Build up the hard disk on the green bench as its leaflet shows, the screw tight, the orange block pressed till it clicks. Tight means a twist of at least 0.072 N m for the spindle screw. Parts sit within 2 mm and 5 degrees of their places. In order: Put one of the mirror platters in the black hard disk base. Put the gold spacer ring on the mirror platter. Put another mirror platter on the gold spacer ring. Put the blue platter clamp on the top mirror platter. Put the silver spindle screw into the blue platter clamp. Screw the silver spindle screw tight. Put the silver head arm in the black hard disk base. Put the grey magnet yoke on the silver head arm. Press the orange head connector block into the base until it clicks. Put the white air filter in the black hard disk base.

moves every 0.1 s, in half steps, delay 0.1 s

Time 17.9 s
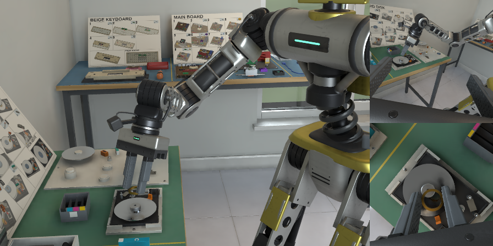C520 R468619454478592468417499556031e495593539 L575566406427510567568503573110e656594418

R499528491498498499500
hold
hold
R499502502
hold
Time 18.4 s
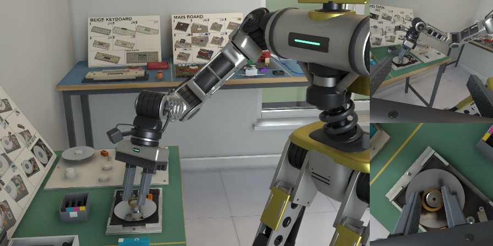C520 R467623452479592467416500554031e496594537 L575566406427510567568503573110e656594418

R499506502
R499510502
R499512502
R499510502
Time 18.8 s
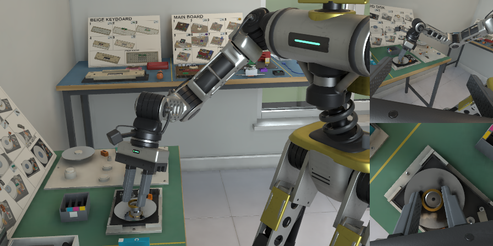C520 R467625452479592467416500555031e497594538 L575566406427510567568503573110e656594418

R500510500
R500510500
R500508500
hold
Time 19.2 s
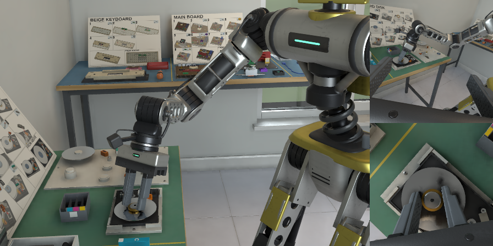C520 R467627452479592467416500555031e497595538 L575566406427510567568503573110e656594418

hold
R500502500500500500510
R500502500500500500507
hold
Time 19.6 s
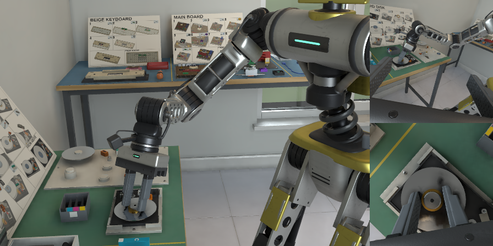C520 R467627452479592467416500555041e497595538 L575566406427510567568503573110e656594418

hold
R500488500
R500466500
R489452515500504500503
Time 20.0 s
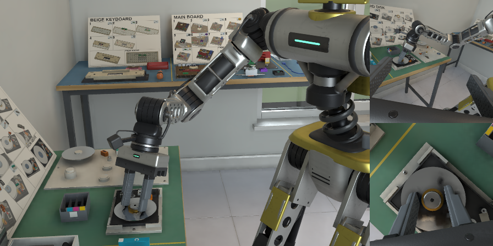C520 R467627453479592467416500555038e497595538 L575566406427510567568503573110e656594418

R472454540500512500500
R456470562500518500509
R447488578500520500500e496496555
R442498586499524502512e502498562
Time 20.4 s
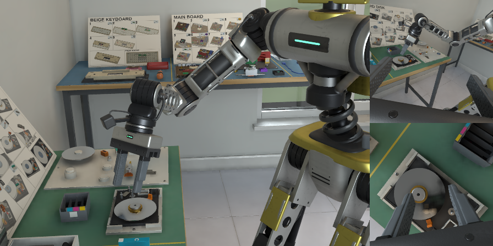C520 R460617462475592469422500562050e494592546 L575566406427510567568503573110e656594418

R440500590499524502500e503494564
R440500590499524502513e503490560
R441500588500524500500
R441500588500524500508
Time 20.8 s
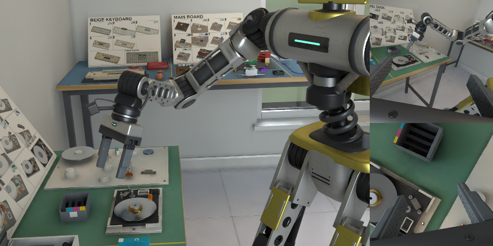C520 R448617482469591474434500576075e495590559 L575566406427510567568503573110e656594418

R442500590499524502500
R440500590499524502512
R441500588500524500500
R441500588500524500509
